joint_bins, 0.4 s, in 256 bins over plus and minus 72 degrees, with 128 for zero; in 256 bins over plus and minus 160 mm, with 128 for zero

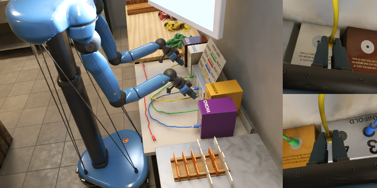R joints -20 5 95 -14 -65 22, 583 -84 855, 62 -1 -79, 1 100 0, 14. L joints 11 3 97 9 -63 -14, 588 285 855, 63 -2 -78, 3 100 0, 13. Torso joints 705. Base. Camera 280 -1187 1838, -1 77 -64, 99 -9 -12

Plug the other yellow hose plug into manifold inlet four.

125 132 118 126 133 132 0 121 129 123 123 133 136 0 128 128 128 128
